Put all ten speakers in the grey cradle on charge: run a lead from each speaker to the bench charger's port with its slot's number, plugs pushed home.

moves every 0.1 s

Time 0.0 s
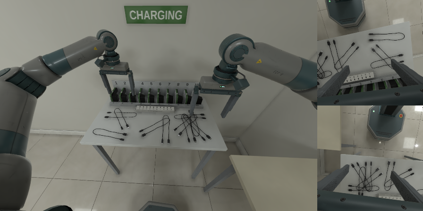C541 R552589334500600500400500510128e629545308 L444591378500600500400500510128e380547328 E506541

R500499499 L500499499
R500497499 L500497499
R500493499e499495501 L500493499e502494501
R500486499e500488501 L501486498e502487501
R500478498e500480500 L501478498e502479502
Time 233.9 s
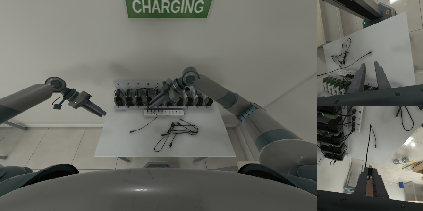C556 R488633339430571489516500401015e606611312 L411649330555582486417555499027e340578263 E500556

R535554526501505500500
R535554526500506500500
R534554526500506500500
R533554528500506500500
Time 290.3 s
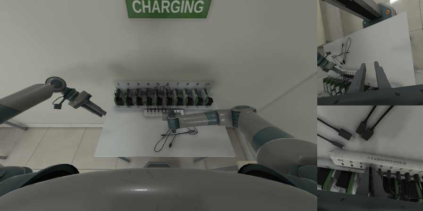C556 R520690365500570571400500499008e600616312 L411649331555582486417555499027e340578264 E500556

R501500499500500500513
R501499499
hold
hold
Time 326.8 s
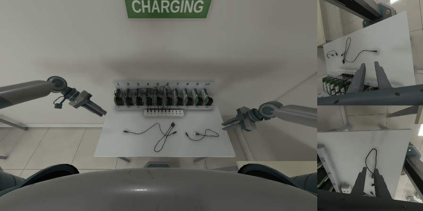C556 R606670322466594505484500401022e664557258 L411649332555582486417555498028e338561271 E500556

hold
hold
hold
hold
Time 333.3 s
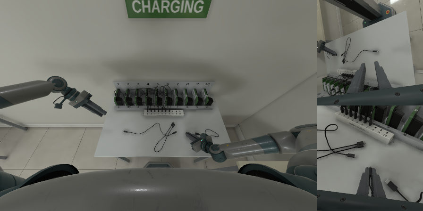C556 R552698319466571561588501548007e643600281 L411649332555582486417555498028e338561271 E500556

R501477502498507505500
R501472505495513510500
R501469509493519514500
R502470514491525518500
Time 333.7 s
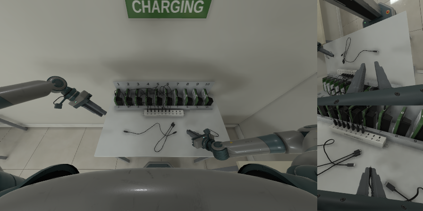C556 R552688322467571562594515532007e646597280 L411649332555582486417555498028e338561271 E500556

R502471518490528520500
R502474522490530521500
R502475524490530522500
R502478526491531522500e500498504
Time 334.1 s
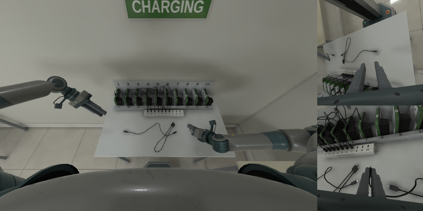C556 R553680329472572564591541494007e648595278 L411649332555582486417555498028e338561271 E500556

R502478526491531523500e498498506
R502480527492531523500
R502480528492531523500
R502481529492530523500
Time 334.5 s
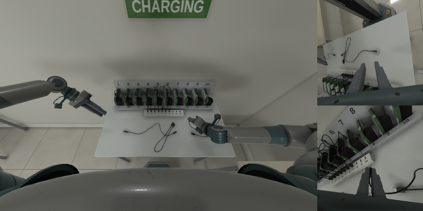C556 R553674338476572565572559462007e647594280 L411649332555582486417555498028e338561271 E500556

R502481529493530523500
R503483529493530523500
R503484530494531523500
R503484530494531523500
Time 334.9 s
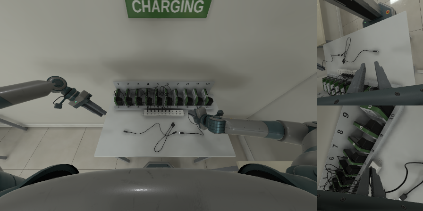C556 R554667350481572567529569434007e646596281 L411649332555582486417555498028e338561271 E500556

R502484530494531523500
R502485531495531523500
R502486531495531524500e490508511
R503487531496530524500
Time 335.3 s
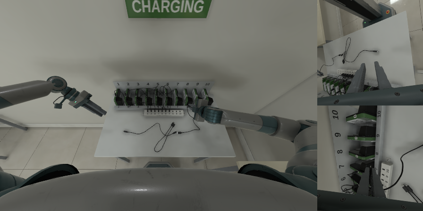C556 R554662361486572568483566427007e642599284 L411649332555582486417555498028e338561271 E500556

R503487531496530524500
R503488531497531524500
R503489532497531524500
R503490532498531524500
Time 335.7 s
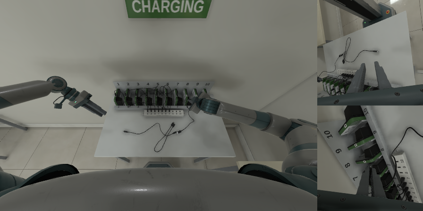C556 R555658372490572569440551439007e638603287 L411649332555582486417555498028e338561271 E500556

R503491533498530524500
R503494532499530524500
R502496532499530524500e478519510
R502501531500530524500e476521509
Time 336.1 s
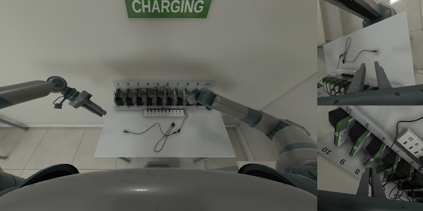C556 R555657384495571570410527465007e631610290 L411649332555582486417555498028e338561271 E500556

R503507528500529524500
R503515522500526521500
R502520516501521517500
R501522509501514511500
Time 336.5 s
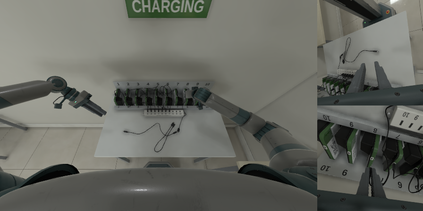C556 R556662392498571570400504494007e624617290 L411649331555582486417555498028e338560271 E500556

R501522504501508506500
R501517501
R501512499
R501506499
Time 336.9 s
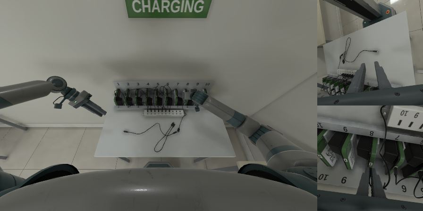C556 R556668392499571571400501499007e620622288 L411649331555582486417555498028e338561271 E500556

hold
R501500499
hold
R501499499500500501500
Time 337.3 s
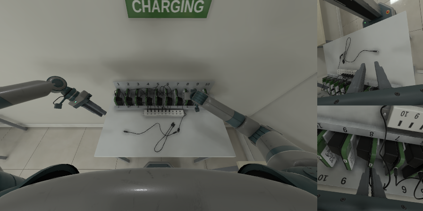C556 R556669392499571571400501498007e620622288 L411649331555582486417555498028e338561271 E500556

hold
hold
hold
R501500499
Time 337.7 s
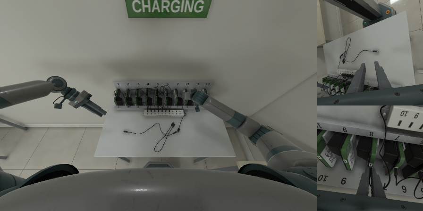C556 R556669393499571571400500498007e620622288 L411649331555582486417555498028e338561271 E500556

R501501499499501500500
R501503499
R501504499
R501505499
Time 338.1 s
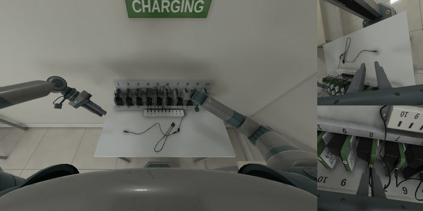C556 R556670393500571570400500499007e620622288 L411649331555582486417555498028e338560271 E500556

R501505499
R501505499
R501506499
R501508499
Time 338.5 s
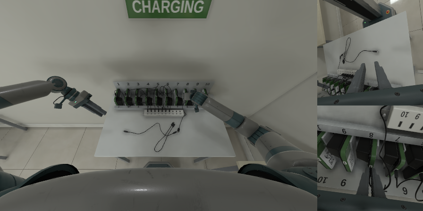C556 R556670393499570571400500499007e620623288 L411649332555582486417555499028e339561272 E500556

R501510499
R501511499
hold
hold
R501501500499500500500
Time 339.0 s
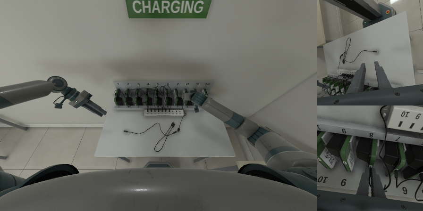C556 R556670394500570572400500499007e620623289 L411649332555582486417555499028e339561272 E500556

hold
hold
hold
hold
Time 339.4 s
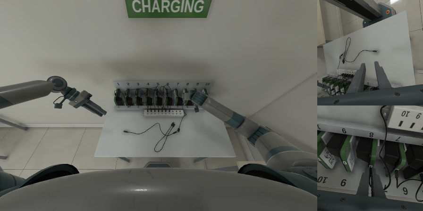C556 R556670393500570571400500499007e619623288 L411649332555582486417555498028e338561271 E500556

hold
R500499498498499500500
R500497498
R500496497498499501500
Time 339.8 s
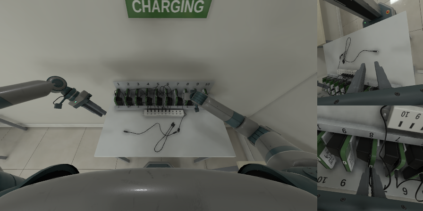C556 R556670393499571570400500499007e620623288 L411649332555582486417555498028e338560271 E500556

hold
R501497497
R501498498500500500500
R501500498
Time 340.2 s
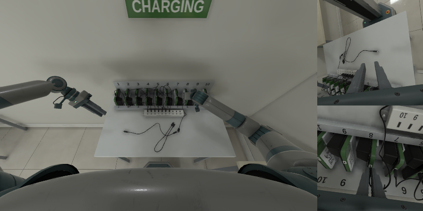C556 R556670392498572570400500498007e620622288 L411649331555582486417555498028e338560271 E500556

R501503499
R501504499
R501505499
R501506499
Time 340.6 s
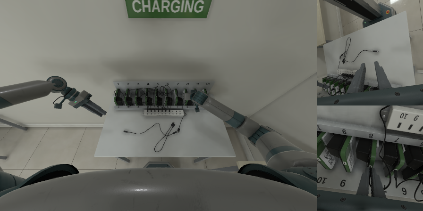C556 R556670392499572570400500498007e620623288 L411649332555582486417555498028e338561271 E500556

R501508499
R501510499
R501512499
R501500500500500500500
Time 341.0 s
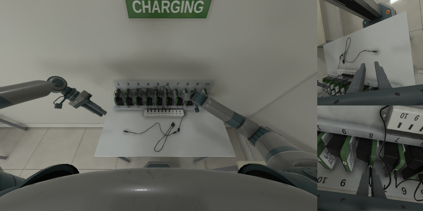C556 R556670393499571571400500498007e620623288 L411649332555582486417555499028e339561272 E500556

R501500500499500500500
hold
hold
hold
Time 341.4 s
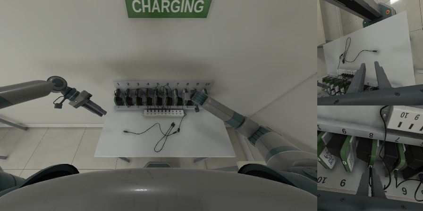C556 R556670392499571570400500498007e620623288 L411649332555582486417555498028e338561271 E500556

hold
R501500498499500500500
R501499498
R501497498
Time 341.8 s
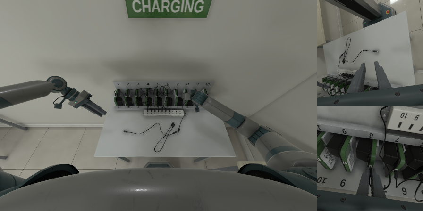C556 R556670392499572570400500498007e620623288 L411649332555582486417555498028e338561271 E500556

R501497500
R502497503500501500500
hold
R501500501
